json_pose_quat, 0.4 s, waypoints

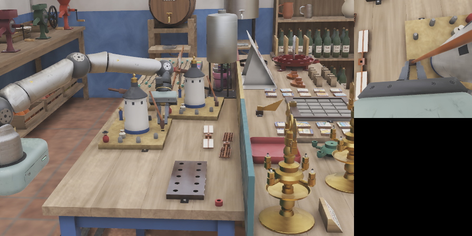R 547 366 57, 1 -54 -84, -100 0 -1, 17. Base. Camera 795 -1416 647, -10 95 -31, 99 10 -3
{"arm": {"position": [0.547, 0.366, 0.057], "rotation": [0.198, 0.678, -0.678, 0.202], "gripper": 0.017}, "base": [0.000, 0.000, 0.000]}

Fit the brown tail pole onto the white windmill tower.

{"arm": {"position": [0.548, 0.368, 0.049], "rotation": [0.211, 0.676, -0.676, 0.202], "gripper": 0.000}}
